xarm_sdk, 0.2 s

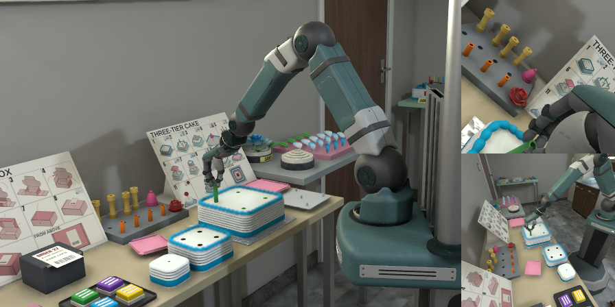R 523 -364 904, 1 -8 -100, 82 -58 6, 5, tips 15 36 124, 24 56 125, 7 57 126. Base. Camera 167 1212 1413, 18 -95 -25, -98 -18 -5
arm.set_servo_cartesian([523.0, -364.1, 904.1, 176.8, 3.4, 54.6])
arm.set_gripper_position(47)
arm.move_thumb(14.9, 36.0, 124.0)
arm.move_index(24.1, 55.8, 125.1)
arm.move_middle(6.5, 56.8, 125.5)
base.move(0.0, 0.0, 0.0)

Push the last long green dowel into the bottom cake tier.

arm.set_servo_cartesian([523.0, -364.1, 891.9, 176.8, 3.3, 54.6])
arm.set_gripper_position(0)
arm.move_thumb(14.3, 40.8, 122.5)
arm.move_index(23.2, 54.7, 124.8)
arm.move_middle(6.3, 53.6, 124.3)
